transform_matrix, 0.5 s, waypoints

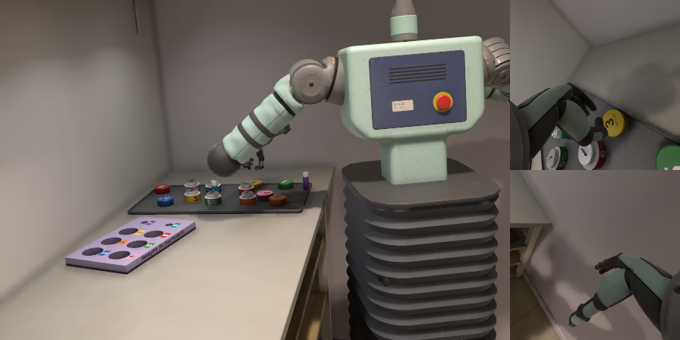R 378 -137 163, 0 0 -100, 100 0 0, 81, tips 13 -10 103, 18 89 104, 3 90 105. L 396 384 63, 0 1 -100, -59 -80 -1, 7, tips 15 -25 90, 15 -54 92, 5 -36 62. Base. Camera -1452 464 544, 97 -5 -25, -7 -99 -8
right matrix: 0.001 1.000 -0.005 0.378 1.000 -0.001 -0.001 -0.137 -0.001 -0.005 -1.000 0.163; gripper: 0.081; thumb: 0.013 -0.010 0.103; index: 0.018 0.089 0.104; middle: 0.003 0.090 0.105
left matrix: 0.804 -0.595 0.001 0.396 -0.595 -0.804 0.006 0.384 -0.003 -0.005 -1.000 0.063; gripper: 0.007; thumb: 0.015 -0.025 0.090; index: 0.015 -0.054 0.092; middle: 0.005 -0.036 0.062
base: 0.000 0.000 0.000

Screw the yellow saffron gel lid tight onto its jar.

right matrix: 0.000 1.000 -0.002 0.379 1.000 0.000 -0.001 -0.137 -0.001 -0.002 -1.000 0.163
left matrix: 0.803 -0.596 0.001 0.396 -0.596 -0.803 0.007 0.384 -0.003 -0.006 -1.000 0.063; gripper: 0.075; thumb: 0.015 0.008 0.104; index: 0.019 -0.087 0.105; middle: 0.004 -0.085 0.105
